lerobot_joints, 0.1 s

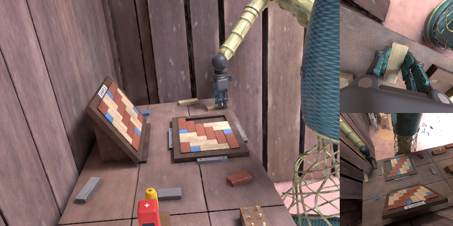R joints 137 66 8 125 -97 -49 28, 508 -445 32, -1 1 -100, -36 93 1, 39. Torso joints 662. Base. Camera 408 970 642, 25 -87 -42, -97 -23 -10
{"j1.pos": 136.5, "j2.pos": 65.7, "j3.pos": 7.7, "j4.pos": 125.2, "j5.pos": -96.9, "j6.pos": -49.0, "j7.pos": 27.5, "grip.pos": 35, "t1.pos": 661.5, "forward.pos": 0.0, "left.pos": 0.0, "turn_left.pos": 0.0}

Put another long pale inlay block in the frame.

{"j1.pos": 139.5, "j2.pos": 65.9, "j3.pos": 7.0, "j4.pos": 126.1, "j5.pos": -95.3, "j6.pos": -50.6, "j7.pos": 26.9, "grip.pos": 0, "t1.pos": 661.8, "forward.pos": 0.1, "left.pos": 0.0, "turn_left.pos": 0.0}
